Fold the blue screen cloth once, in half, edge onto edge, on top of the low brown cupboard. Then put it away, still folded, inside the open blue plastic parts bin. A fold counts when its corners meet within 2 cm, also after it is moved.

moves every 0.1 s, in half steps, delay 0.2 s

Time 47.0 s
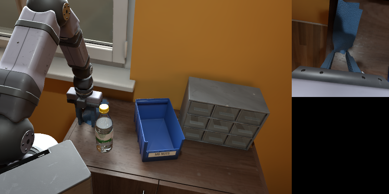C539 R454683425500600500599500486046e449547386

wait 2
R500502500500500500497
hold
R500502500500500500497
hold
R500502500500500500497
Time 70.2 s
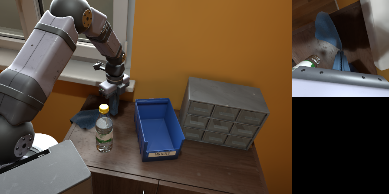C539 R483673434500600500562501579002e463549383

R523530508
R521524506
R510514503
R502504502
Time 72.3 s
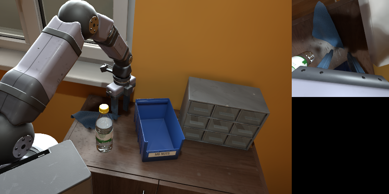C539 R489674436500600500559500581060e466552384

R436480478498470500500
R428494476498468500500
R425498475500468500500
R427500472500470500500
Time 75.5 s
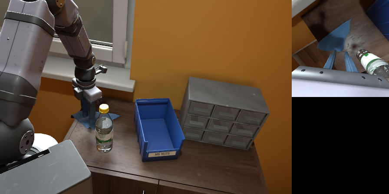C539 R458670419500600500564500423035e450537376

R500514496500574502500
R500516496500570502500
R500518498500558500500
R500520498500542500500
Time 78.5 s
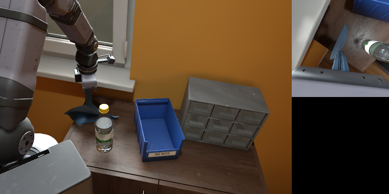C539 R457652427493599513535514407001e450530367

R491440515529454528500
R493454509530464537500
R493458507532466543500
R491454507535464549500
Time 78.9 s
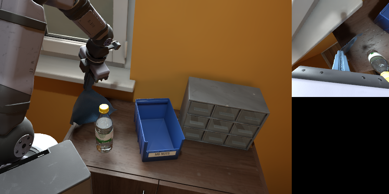C539 R455638431469591526559540430001e453525358

R490450505537464553500
R492450503537464553500
R494448499537464553500
R494448497535464551500
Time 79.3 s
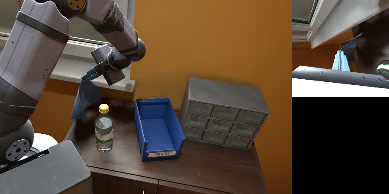C539 R453627432431564534551576460001e466530361

R495456494530470543500
R495468494523478534500
R496480496514484523500
hold
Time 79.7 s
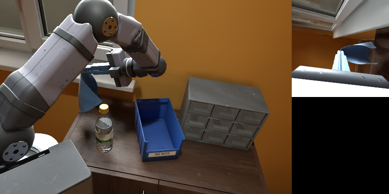C539 R453616432408529526527596490001e479545369

R498500498
hold
hold
hold
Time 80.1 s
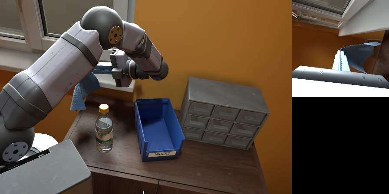C539 R452615431405521522520598495001e482550372

hold
hold
hold
hold
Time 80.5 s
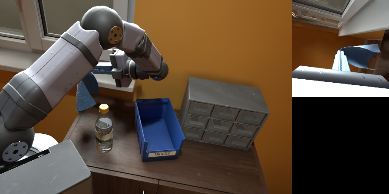C539 R452615431405521522520598495001e482550372

hold
hold
hold
hold
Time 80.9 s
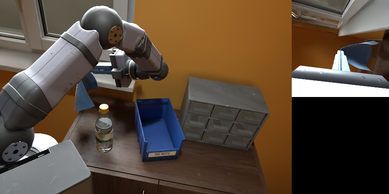C539 R452615431405521522520598495001e482550372

hold
hold
hold
hold
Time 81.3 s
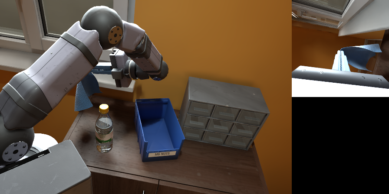C539 R452615431405521522520598495001e482550372

hold
hold
hold
hold
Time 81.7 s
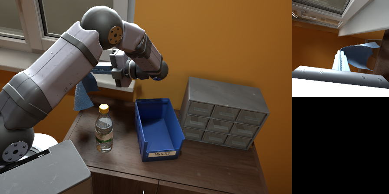C539 R452615431405521522520598495001e482550372

hold
hold
hold
hold
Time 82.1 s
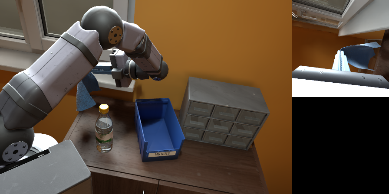C539 R452615431405521522520598495001e482550372

hold
hold
hold
hold
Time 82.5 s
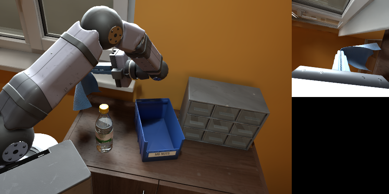C539 R452615431405521522520598495001e482550372

hold
hold
hold
hold
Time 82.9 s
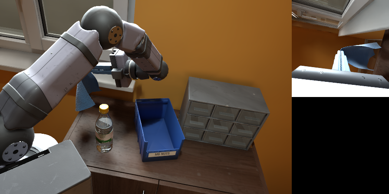C539 R452615431405521522520598495001e482550372

hold
hold
hold
hold
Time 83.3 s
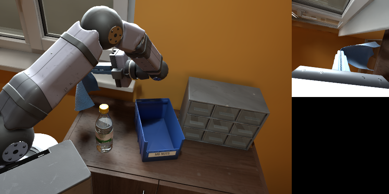C539 R452615431405521522520598495001e482550372

hold
hold
hold
R496500500
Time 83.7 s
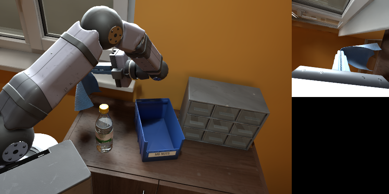C539 R452615431405521522520598495001e482550372

R478500506499502494500
R457502512497502486500
R435502518494504476500
R420504521491506471500
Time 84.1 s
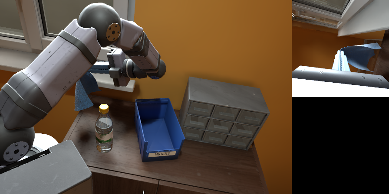C539 R449615432406524523524597494001e481549372

R414512522491506467500
R418524522491506467500
R436552520489506469500
R453578514489504471500
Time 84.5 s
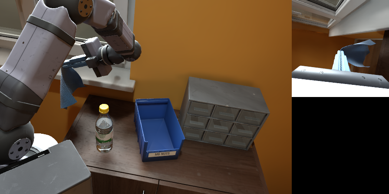C539 R432617436415546524544589487001e467536369

R467592511491504471500
R473596510491504473500
R483594508494502476500
R493594507494502480500
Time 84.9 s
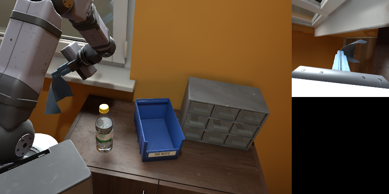C539 R422634439428565522562576480001e457534371

R503592506495502484500
R508590503495500486500
R512588503497500486500
R514586503497500486500
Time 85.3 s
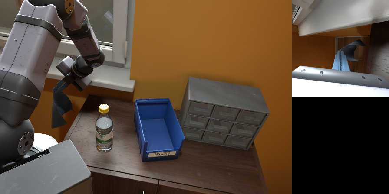C539 R420655440437575520572566476001e454540379

R524572502497500488500
R534558499497498492500
R546544496499496494500
R552534495499496494500
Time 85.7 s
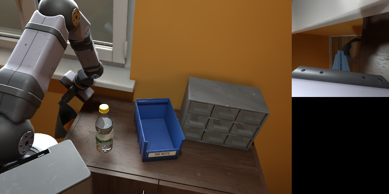C539 R425672441444581517577559475001e455550387

R552524493497496494500
R550516493497494494500
R550508493499494494500
R549504492499494492500
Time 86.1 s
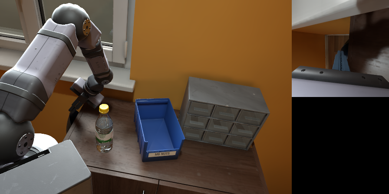C539 R435679440446583514580555477001e460556389

R549502492497492492500
R549502492497492492500
R550500493497494492500
R549498492499494492500
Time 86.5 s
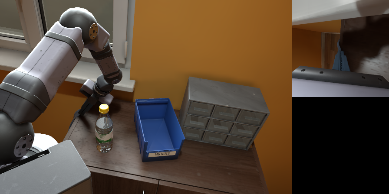C539 R445680438449586511583552481001e465558388

R549498490499496490500
R549498492497496488500
R549498492497496488500
R549498492497496488500
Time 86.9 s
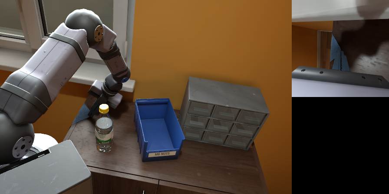C539 R457679436455589508588546484001e469558387

R545498492499496490500
R537498493499496492500
R522498496
hold
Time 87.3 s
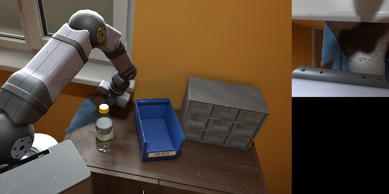C539 R467679435462592506591539486001e471557385

hold
hold
hold
hold
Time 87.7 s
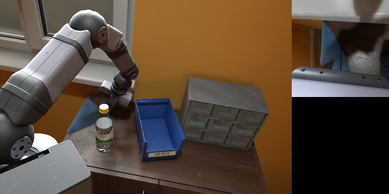C539 R469679435463593505592538487001e472557385

hold
hold
hold
hold
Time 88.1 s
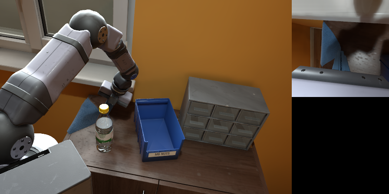C539 R469679435463593505592538487001e472557385

hold
hold
hold
hold
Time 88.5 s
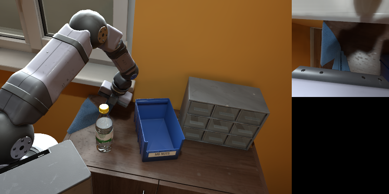C539 R469679435463593505592538487001e472557385

hold
hold
hold
hold
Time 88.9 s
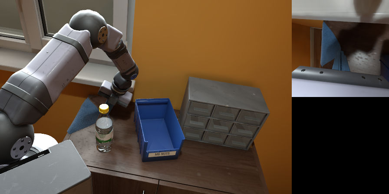C539 R469679435463593505592538487001e472557385

R516496497497500484500
R532490493495500470500
R541488492495500468500
R547492492496500474500
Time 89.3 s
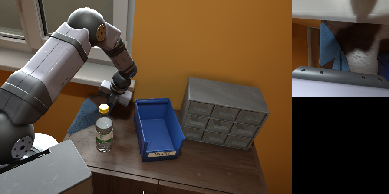C539 R471679434467594504593533487001e471556385

R551498489496500480500
R549500490497500484500
R545502490499500488500
R541504490499500490500
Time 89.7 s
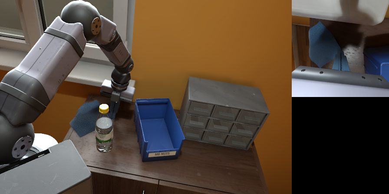C539 R480677433486599502598514486001e468552383

R539506488497500490500
R535506491497500490500
R532508493499500492500
R528506493499500494500
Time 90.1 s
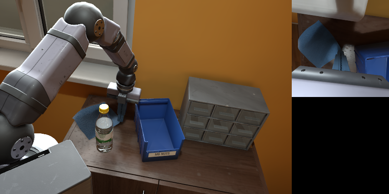C539 R491678430495600501599505486001e470552382

R518504496500500496500
hold
hold
hold
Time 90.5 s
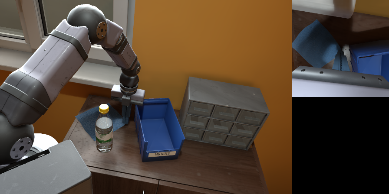C539 R495679429498600500599502486001e472553382

R500500500500500500517
hold
hold
hold
R498490500
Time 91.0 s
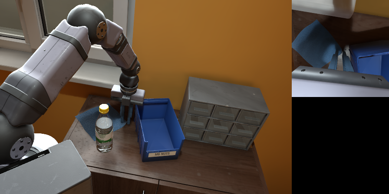C539 R495679429498600500599502486018e472553382

R496474500500502498500
R486456501500508496500
R472444503498518498500
R455448508498534500500
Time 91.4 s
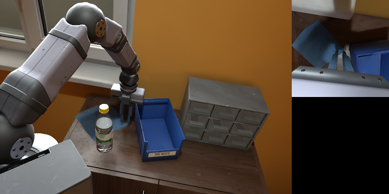C539 R495676429499600500599501485018e471552382

R435468510500554500500
R423486513500568500500
R419496513500572502500
R431500512500564502500
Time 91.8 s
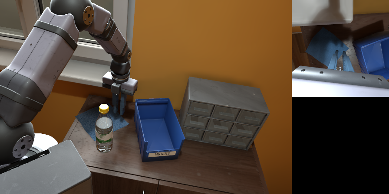C539 R486666431500600500592500461018e464544379

R448502507500550502500
R468500505500530502500
R486500503500512500500
hold
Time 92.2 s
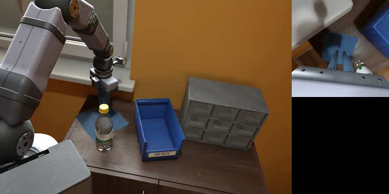C539 R471666433500600500564500423018e456542380

hold
R500500498500500502500
hold
hold
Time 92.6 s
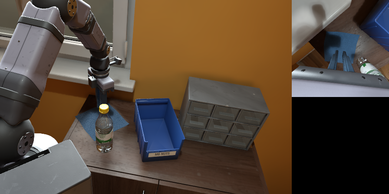C539 R469666433501600500560499420018e455542380

R500520502500500500540
R500544504500498500540
R502560504500498500530
R502562504
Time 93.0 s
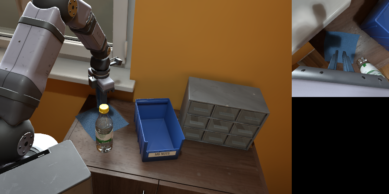C539 R469667433500600500560500420030e456543381

R500550502
R500536502
R500526500
R500520500
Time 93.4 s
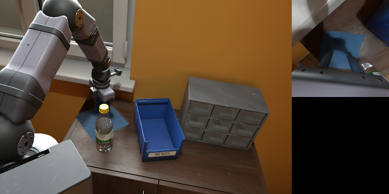C539 R469680434500600500561500420060e457551386

R500512500
hold
hold
R500510498500500500497
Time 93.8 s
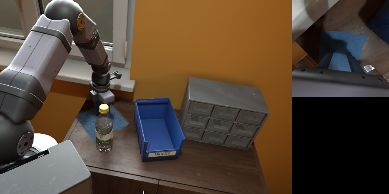C539 R469683434500600500561500420060e457553388

hold
R498510500500500500497
hold
R498510498500500500497
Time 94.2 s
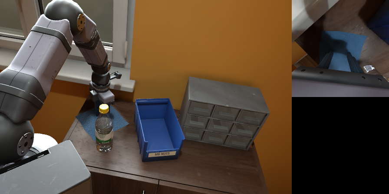C539 R469683434500600500561499420055e457553388

hold
R500510498500500500497
hold
R500510498500500500497
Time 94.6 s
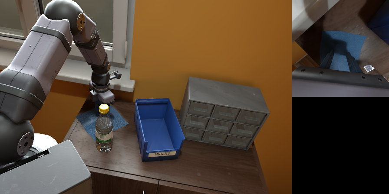C539 R469683434500600500561499420049e457553388

hold
R498510498500500500497
hold
R498510498500500502497
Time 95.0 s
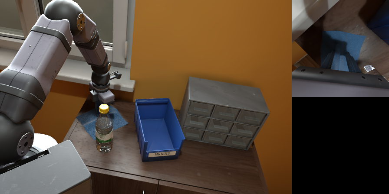C539 R469683434500600500561499420044e457553388

hold
R498510498500500500497
hold
R498510500500500500497
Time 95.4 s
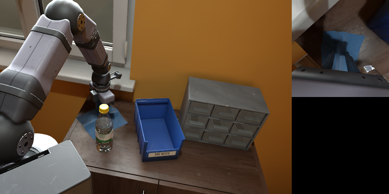C539 R469683434500600500561500421041e458553388

hold
hold
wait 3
R500504498500500500490
R500498498500500500490
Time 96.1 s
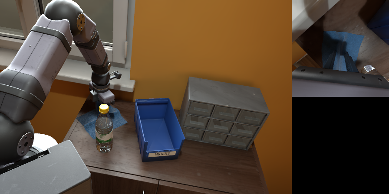C539 R469683434500600500561499421036e457553388

R500498500500500500490
R498498500500500500490
R498500500500500500484
R500500500
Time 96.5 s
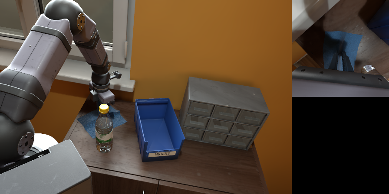C539 R469683434500600500561499421016e457553388

hold
hold
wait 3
R500482500
R500462500
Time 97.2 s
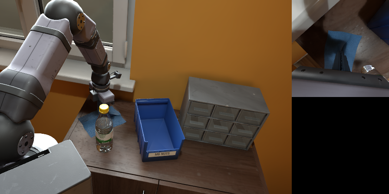C539 R469683434500600500561499421002e457553388

R500450500
R500446500
R500444500
R500444500
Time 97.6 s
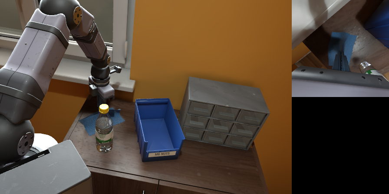C539 R469676434500600500561500421002e456548385

R500444500
R500444500
R500454500
R500466500
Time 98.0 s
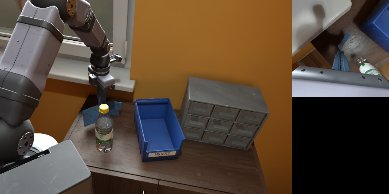C539 R469662434500600500561500421002e455541380

R500482500
hold
R500500500
hold
